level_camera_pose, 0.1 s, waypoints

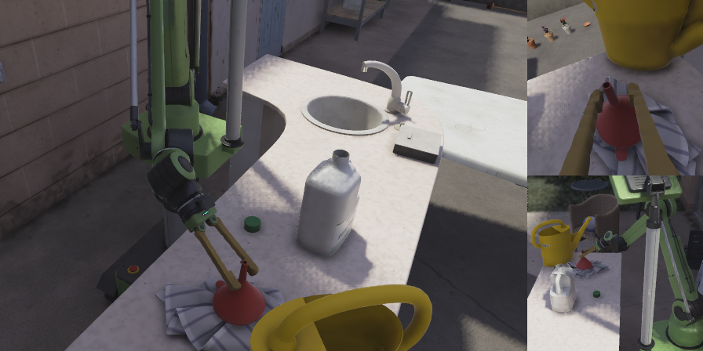R 15 687 637, 64 57 -51, -63 0 -78, 40. Camera 823, 5 56 83, 100 -9 0
R504672409564557449437500422040

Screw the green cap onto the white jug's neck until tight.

R503670410564557449438500422050
